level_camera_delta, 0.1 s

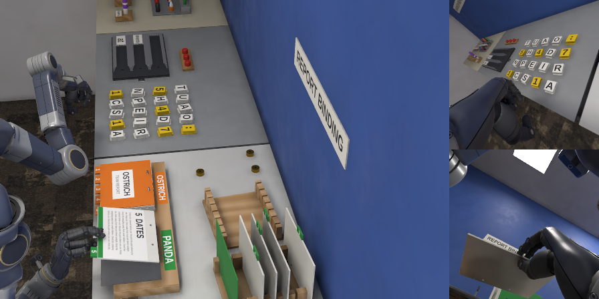R -316 1163 1263, 93 -10 34, -10 -99 -2, 0, tips 14 41 123, 24 54 125, 4 54 125, -10 43 56, -22 42 51. L -453 1138 1809, 0 100 -1, -45 0 -89, 17, tips 17 -24 106, 17 -70 107, 6 -44 74, -10 -40 66, -22 -40 59. Base. Camera 2135, 0 58 81, 100 0 0

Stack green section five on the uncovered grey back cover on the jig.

R502508499505501500500t503521491i497488495m500489493r500500500l501499501 L500500500t500500500i500500500m500500499r500500500l500500500 B500500500
